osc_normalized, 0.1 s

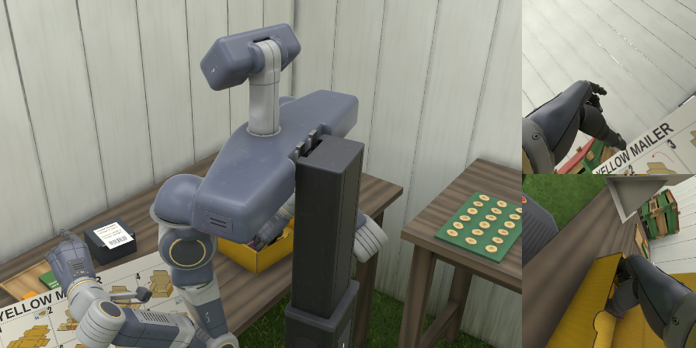R 194 -313 842, 36 -11 -93, 28 96 0, 26, tips 14 18 124, 15 72 125, 6 45 62, -10 43 56, -22 41 51. L 348 267 1148, 78 -32 -54, -41 38 -83, 72, tips 15 12 123, 15 -106 123, 6 -44 75, -10 -40 66, -21 -39 60. Base. Camera -449 925 1904, 40 -77 -50, -88 -47 0

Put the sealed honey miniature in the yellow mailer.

[0.000, 0.000, 0.000, 0.000, 0.000, 0.000, 0.78, -0.005, -0.044, 0.006, -0.006, 0.037, 0.006, 0.000, 0.000, 0.000, 0.000, 0.000, 0.000, 0.000, 0.000, 0.000, 0.000, 0.000, 0.000, 0.000, 0.000, 0.000, -0.50, 0.000, 0.000, 0.000, 0.000, 0.000, 0.000, 0.000, 0.000, 0.000, 0.000, 0.000, 0.000, 0.000, 0.000, 0.000, 0.000, 0.000, 0.000]
